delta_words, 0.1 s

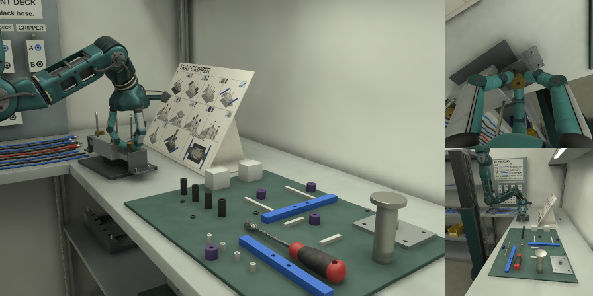R -232 276 1078, 0 100 0, -34 0 -94, 19, tips 0 -18 149, 15 9 149, -15 8 149. Base. Camera 361, 0 26 97, 100 0 0

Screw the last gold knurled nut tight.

R right 1 up 1 away 1 cw 15 close 15t500524485i470482476m529483477 B500500500
